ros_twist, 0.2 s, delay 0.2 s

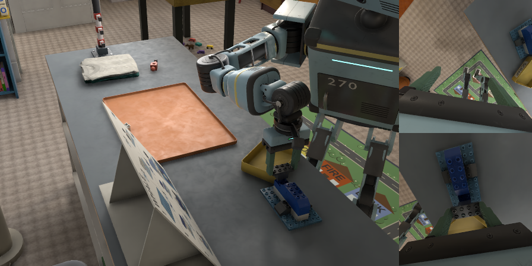R 526 -108 87, 0 0 -100, 74 -67 0, 63. L 428 204 235, 0 0 -100, 0 -100 0, 110. Base. Camera 1421 111 780, -74 -39 -55, -46 89 0

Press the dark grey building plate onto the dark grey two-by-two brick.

right_twist: {linear: {x: 0.002, y: -0.002, z: -0.026}, angular: {x: 0.00, y: 0.00, z: 0.00}}
right_gripper: {position: 0.045}
left_twist: {linear: {x: 0.000, y: 0.000, z: 0.000}, angular: {x: 0.00, y: 0.00, z: 0.00}}
left_gripper: {position: 0.110}
cmd_vel: {linear: {x: 0.000, y: 0.000}, angular: {z: 0.00}}
